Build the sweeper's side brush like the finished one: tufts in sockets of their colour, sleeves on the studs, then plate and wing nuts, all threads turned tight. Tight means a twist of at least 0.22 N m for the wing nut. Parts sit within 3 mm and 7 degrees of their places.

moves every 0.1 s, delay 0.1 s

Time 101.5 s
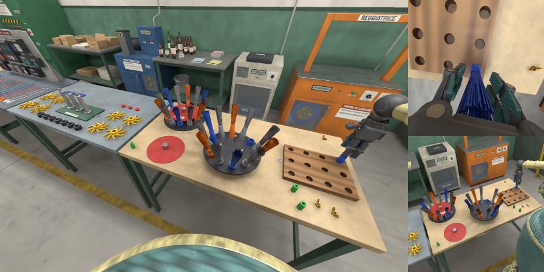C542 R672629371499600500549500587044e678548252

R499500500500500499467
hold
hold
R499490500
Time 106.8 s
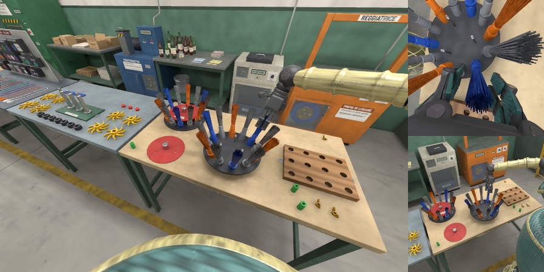C542 R573609399471595488546524586058e647536301

R520455501501500497500
R522459495501500497500
R523470487501500497500
R522484479501500497500
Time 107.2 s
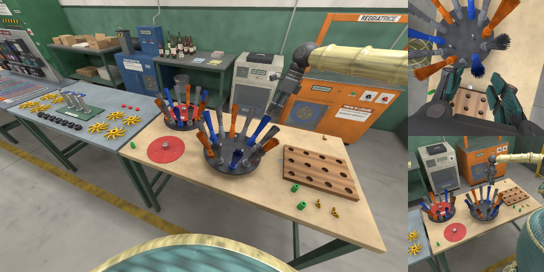C542 R582590399475596490547521586058e648528296

R520500472501500497497
R517515465501500496500
R514524461501500496494
R512529459501500496500
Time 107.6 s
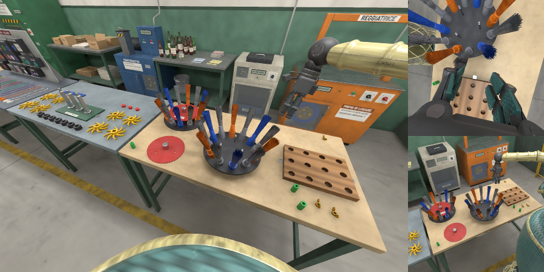C542 R591589387480598492548517586055e656526284

R510531460501500495494
R508533461502500495500
R507534461502500495500e519514472
R506535461501500495500
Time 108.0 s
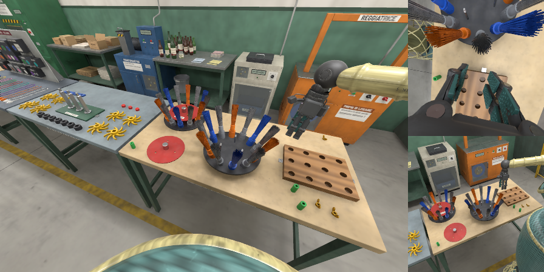C542 R596603370486599495549511587044e666529270

R504536462501500496500
R503537463501499496500
R502537464501499496500
R502537464501500496500
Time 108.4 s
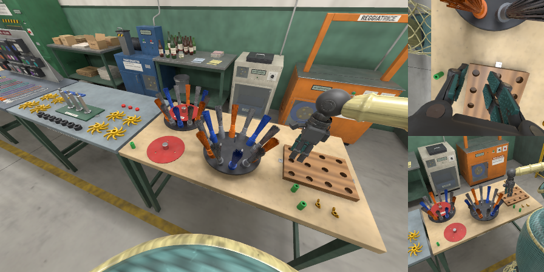C542 R599619353493600498549505587044e673536259

R502536466501500497500
R502533470501500497500
R501527477
R500519485500500499500
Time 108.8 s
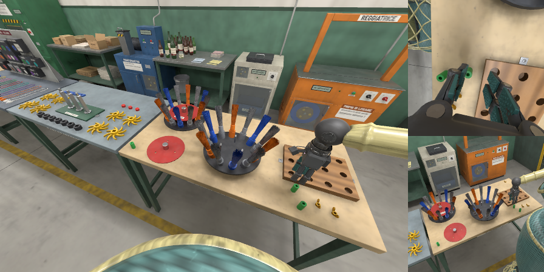C542 R600635338498600500549501587044e677542252

R500511492
hold
hold
hold
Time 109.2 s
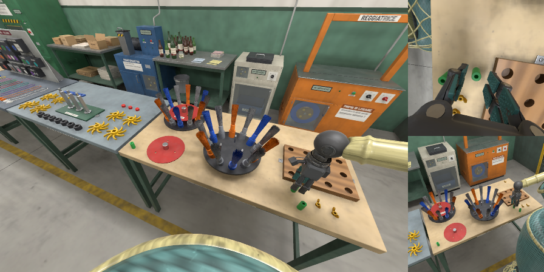C542 R600640334499600500549500587044e678544250

hold
R499503501
R499506501
R499509500e501505502
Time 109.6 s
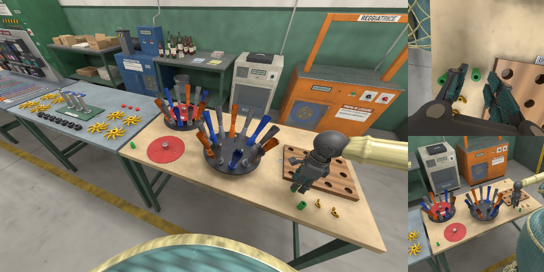C542 R600641334499600500549500587044e678544250

R499511500500500500460e501507503
R499509500500500500460
R499504500500500500460
R499501500500500500474
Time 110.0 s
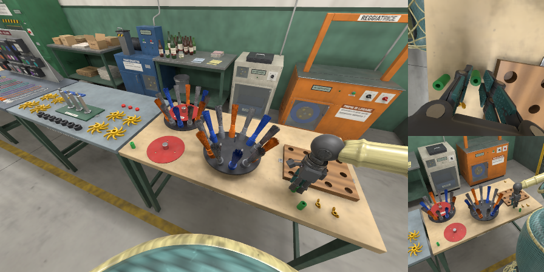C542 R600645334499600500549500587019e678546252

hold
hold
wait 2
R500491500
R500479500
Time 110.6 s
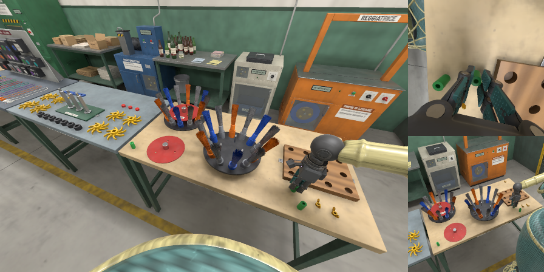C542 R600645334499600500549500587018e678546252

R499466500500501499500
R498456500500503499500
R497449502500504500500
R496447504500505500500e496483493
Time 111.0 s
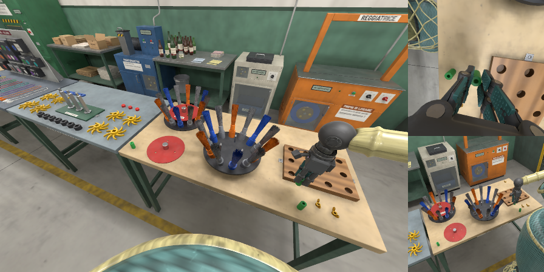C542 R600629334500600501552499586018e678541248

R494446507499505500500e494481499
R491445510499505500500
R487447514500506500500
R483451518500507500500
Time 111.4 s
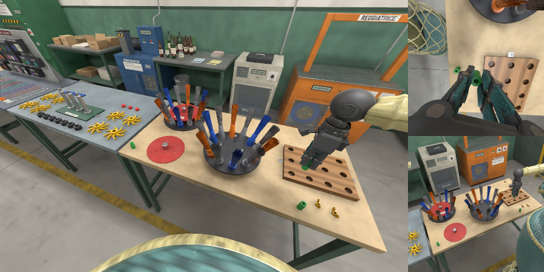C542 R597605338500600500558500581018e675532246

R477458525499507500500
R472466532500506500500
R467477537500507500500
R464485539500507500500e471480544
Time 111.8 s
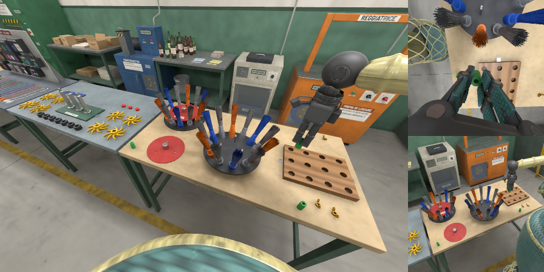C542 R586588349500600500566500575018e667519256

R463492541501507500500e469485546
R463496542501507500500
R462498542501507500500
R462500542501507500500
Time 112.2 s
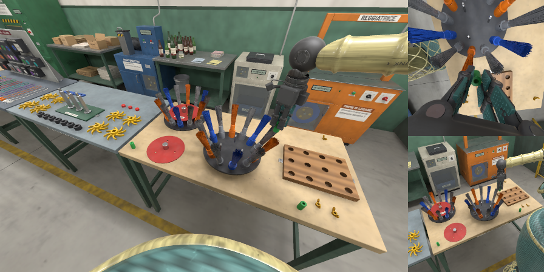C542 R569584367500600499574501567018e652511276

R463504542501506500500
R464508542501506500500
R466516539501506500500
R468525536501506500500
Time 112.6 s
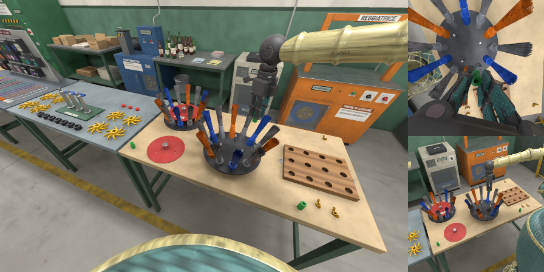C542 R553586385500600499580501560018e635508295

R474536530501506501500
R481545523501505501500
R489547513501504500500
R495544506501503500500
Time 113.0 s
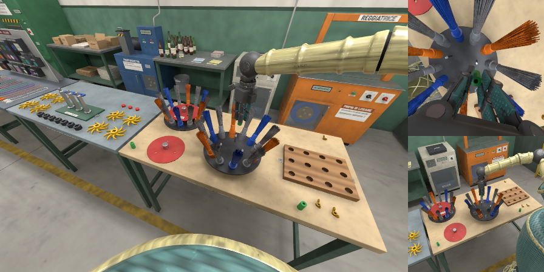C542 R542603396500600499585501553018e623514310

R499534502501502500500
R500524500
R500511500
hold
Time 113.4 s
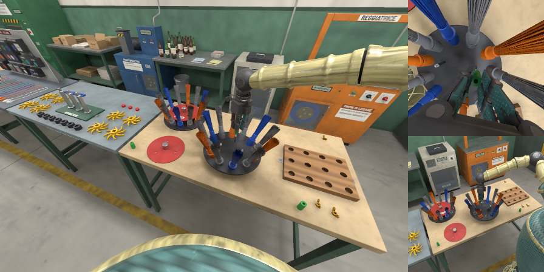C542 R541616398500600500586500551018e621520315

hold
hold
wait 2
R501500500
hold
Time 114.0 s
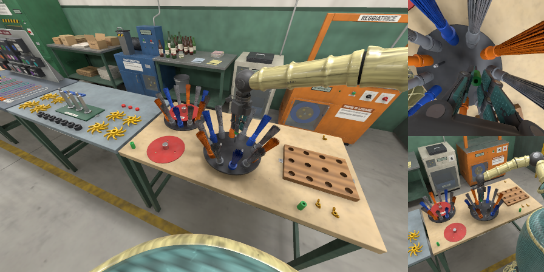C542 R541616398500600500586500551018e621520315

hold
hold
R499503499
R498506499
R499511500
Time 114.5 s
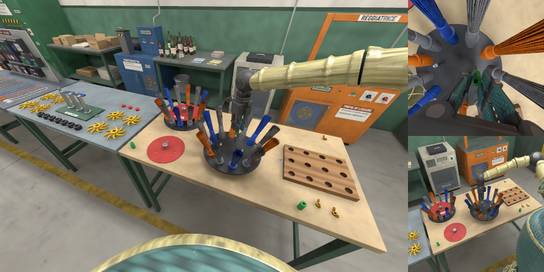C542 R542617398500600500586500551018e621521315

R500515500
R500523500
R500528500
R499527500
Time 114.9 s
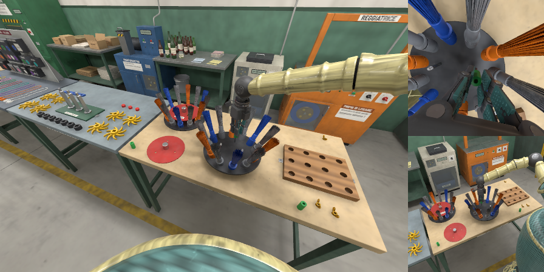C542 R541624398500600500586500551018e621524317

R499520500
R500510499
R500503499
hold
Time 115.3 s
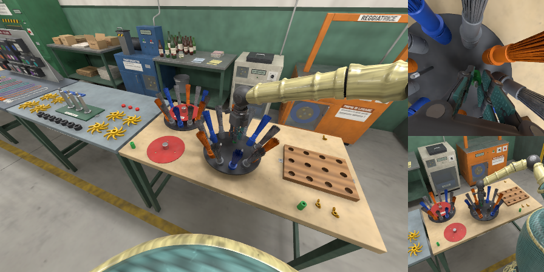C542 R541632398500600500586500551018e621528319

hold
R500501500500500500518
hold
hold
hold
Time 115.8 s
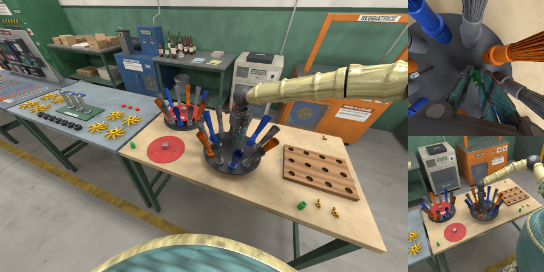C542 R541633398500600500586500551032e621528319

R499494500
R499485500
R500472499500501500500
R502460498500503500500
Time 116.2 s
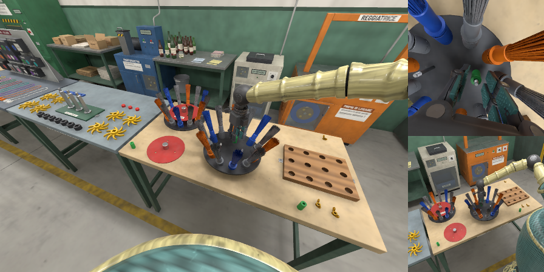C542 R541630397500600500586500551037e621526318

R504452494500504500500
R508449487500505500500
R513452479500506500500
R519458471500507500500
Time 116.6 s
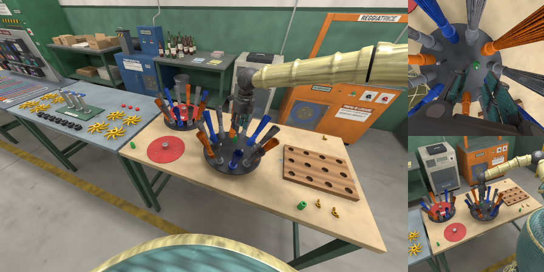C542 R543610395499600500589500546037e624517311

R524467464500508500500
R527475459499508500500
R529482457499508500500
R530486455499509500500
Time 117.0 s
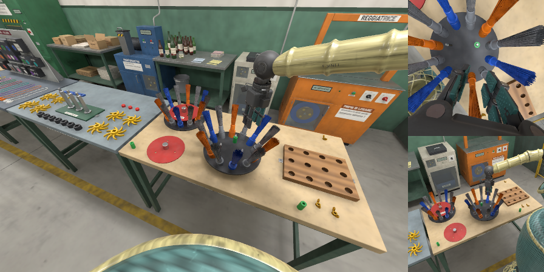C542 R553595380499600501593500535037e635507295

R531489453499509500503
R530492453499509500500
R531495453499510500504
R531496454499510499500
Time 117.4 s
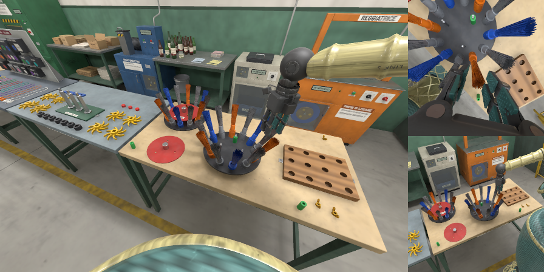C542 R567590360499600501597501523040e649504274

R531498453499510499500
R531500453499510500500e529515450
R531506454499509500500
R530514455499509500500
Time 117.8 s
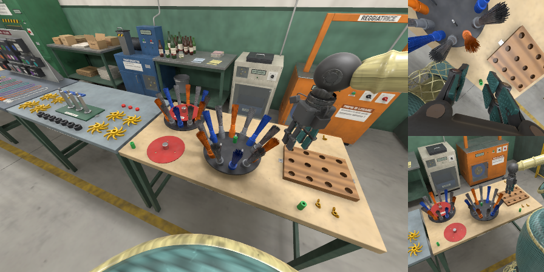C542 R581589340499600501600500507042e662508252

R526524459498509500500
R522535466498509499500
R517545474499509499500
R513551481500508500500
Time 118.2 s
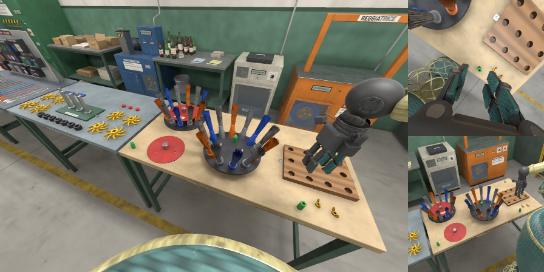C542 R593598323499600500600501494042e672519234

R509553486500508500500e512527496
R506553490499507499500e509522505
R503549494499506499500
R501541497500505500500
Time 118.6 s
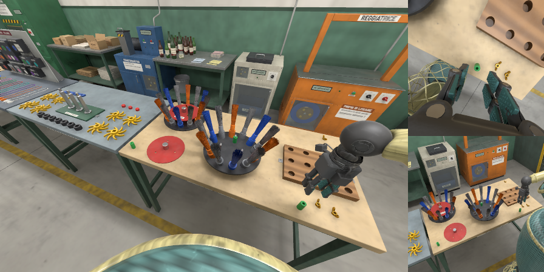C542 R598622316500600500598500482042e677530232

R500534498501504500500
R501530498501503500500
R500521499500502500500
R499509500
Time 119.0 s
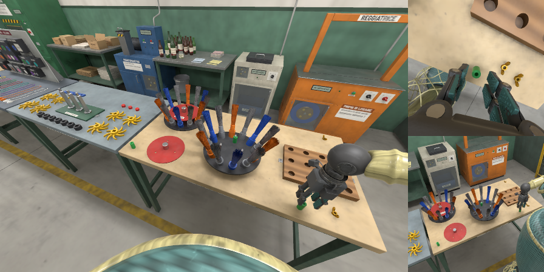C542 R599638315500600500597500476042e678535236

hold
hold
hold
hold
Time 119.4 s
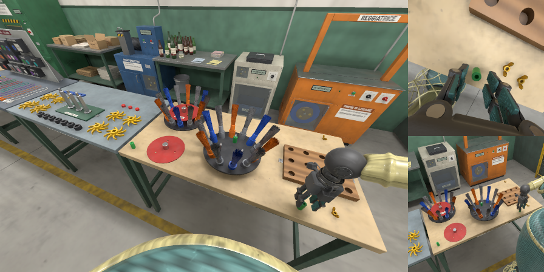C542 R599640315500600500597500475042e678535238

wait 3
R500502501
R500505501
R500509501
R499511500500500500460
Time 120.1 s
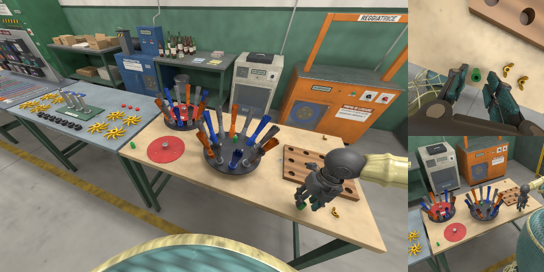C542 R599641315500600500597500475042e678536238

R499508500500500500460
R499504500500500500460
hold
hold
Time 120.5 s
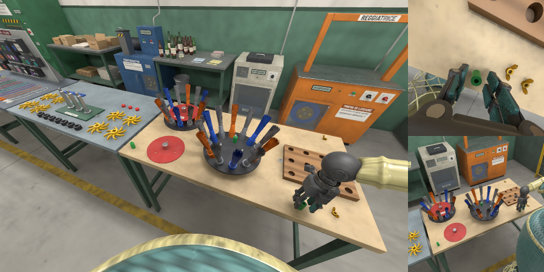C542 R598645315500600500597500475042e678536240

hold
R500500500500500500462
hold
hold
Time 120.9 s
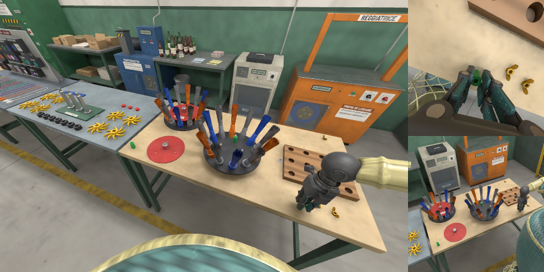C542 R599645315499600500597500475018e678536240

R500491501
R499480501
R498468501e499492488
R497459502e498489487
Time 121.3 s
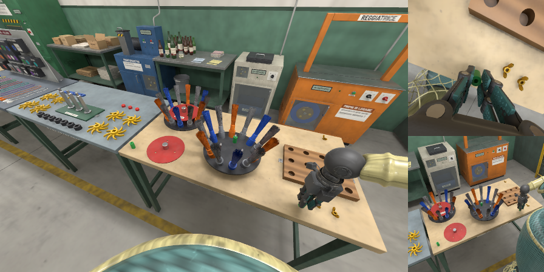C542 R598639315499600500597501475018e678535238

R493453506e495483493
R489451511
R485452516
R481454520
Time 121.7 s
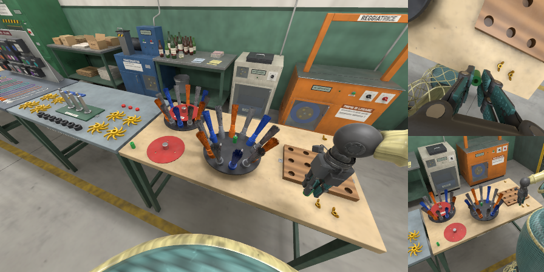C542 R595619319500600500597500475018e676528235

R478458524
R475461527500500500500
R473465530
R471468531e476475532
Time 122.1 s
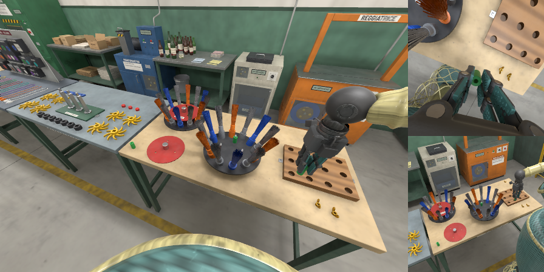C542 R585600329500600500597500475018e667514244

R469472533e474478535
R468477535e472479536
R466482537e470482538
R465487538e469485540
